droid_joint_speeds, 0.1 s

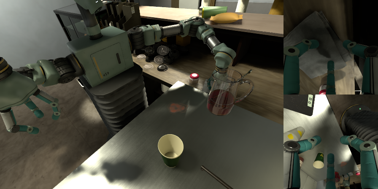R joints 142 57 -106 103 -112 142 42, 379 -329 1239, 0 1 -100, -65 76 0, 47, tips 0 -32 147, 27 16 146, -27 16 146. L joints 88 70 -104 94 -118 89 -67, 452 469 865, 0 0 -100, 42 -91 0, 59, tips 0 38 147, 33 -19 147, -33 -19 147. Torso joints 367. Camera 769 -218 1519, -65 35 -68, 59 79 -15

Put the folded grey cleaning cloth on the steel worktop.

[0.00, 0.00, 0.00, 0.00, 0.00, 0.00, 0.00, 0.66, 0.000, 0.000, 0.000, 0.000, 0.000, 0.000, 0.000, 0.000, 0.000, -0.08, -0.03, 0.00, -0.06, 0.02, -0.10, 0.01, 0.58, 0.000, 0.000, 0.000, 0.000, 0.000, 0.000, 0.000, 0.000, 0.000, 0.000]
